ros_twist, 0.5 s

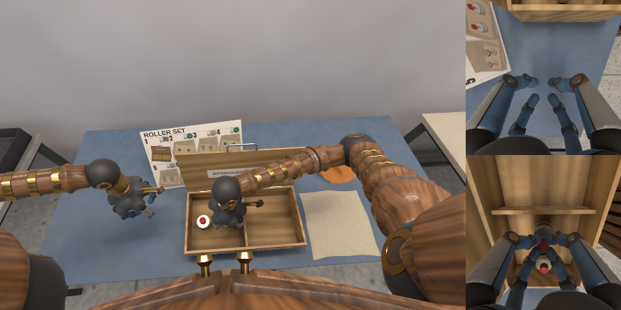R 308 2 115, 0 0 -100, -70 71 0, 19, tips 0 -20 178, 20 0 178, -1 19 178, -20 -1 178. L 359 321 158, 0 -1 -100, -71 -71 1, 33, tips 0 27 179, 27 0 179, 0 -26 178, -27 0 179. Base. Camera 103 -2 924, 52 -4 -86, -7 -100 0

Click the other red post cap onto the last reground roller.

right_twist: {linear: {x: 0.000, y: -0.003, z: 0.000}, angular: {x: 0.00, y: 0.00, z: 0.00}}
right_gripper: {position: 0.005}
right_thumb: {thumb_x: 0.000, thumb_y: 0.000, thumb_z: 0.000}
right_index: {index_x: 0.000, index_y: 0.000, index_z: 0.000}
right_middle: {middle_x: 0.000, middle_y: 0.000, middle_z: 0.000}
right_ring: {ring_x: 0.000, ring_y: 0.000, ring_z: 0.000}
left_twist: {linear: {x: 0.000, y: 0.000, z: 0.000}, angular: {x: 0.00, y: 0.00, z: 0.00}}
left_gripper: {position: 0.033}
left_thumb: {thumb_x: 0.000, thumb_y: 0.000, thumb_z: 0.000}
left_index: {index_x: 0.000, index_y: 0.000, index_z: 0.000}
left_middle: {middle_x: 0.000, middle_y: 0.000, middle_z: 0.000}
left_ring: {ring_x: 0.000, ring_y: 0.000, ring_z: 0.000}
cmd_vel: {linear: {x: 0.000, y: 0.000}, angular: {z: 0.000}}
